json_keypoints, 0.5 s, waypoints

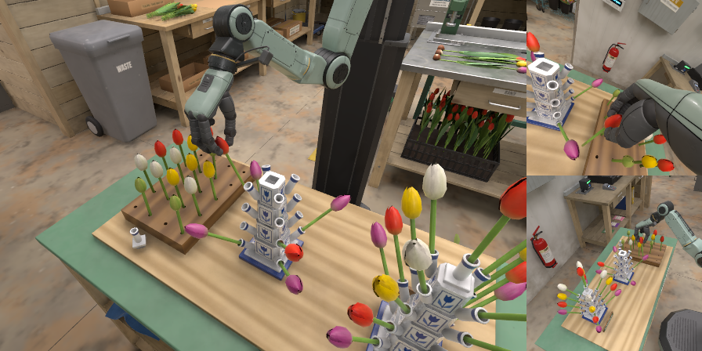R 557 -217 1040, -2 14 -99, 94 -33 -7, 20, tips 19 36 148, 31 75 150, 8 75 150, -14 50 72. Camera 1029 113 1431, -68 -32 -66, -41 91 -2
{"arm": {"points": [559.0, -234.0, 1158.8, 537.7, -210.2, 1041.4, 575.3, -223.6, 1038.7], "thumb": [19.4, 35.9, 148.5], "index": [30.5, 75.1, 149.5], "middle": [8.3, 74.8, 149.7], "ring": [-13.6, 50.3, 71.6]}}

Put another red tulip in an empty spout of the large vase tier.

{"arm": {"points": [769.8, -247.6, 1179.0, 730.7, -189.7, 1080.6, 751.1, -200.5, 1069.4], "thumb": [19.5, 39.8, 147.6], "index": [30.0, 73.3, 149.1], "middle": [8.2, 73.6, 148.9], "ring": [-13.6, 50.3, 71.5]}}
